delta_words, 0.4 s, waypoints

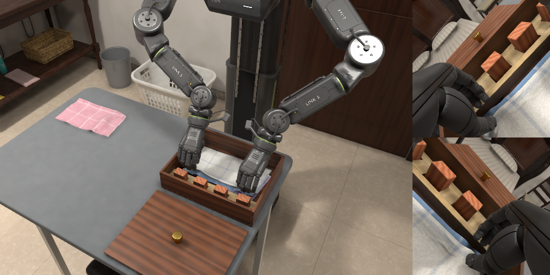R -35 795 781, -3 100 -8, -34 -8 -94, 20, tips 12 23 104, 17 55 105, 4 55 105, -11 56 102, -23 58 92. L 113 795 701, -5 100 -7, 61 8 79, 20, tips 12 -23 104, 18 -56 105, 3 -56 105, -10 -55 102, -23 -57 92. Base. Camera 848, 0 66 75, 100 0 0

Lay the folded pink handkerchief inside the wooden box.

R left 7 up 54 near 12 tipnear 3 tipleft 1 close 1t500499500i500500500m500500500r500500500l500500500 L left 7 up 54 near 12 tipnear 2 tipleft 2 open 1t500500500i500500500m500499500r500500500l500500500 B500500500
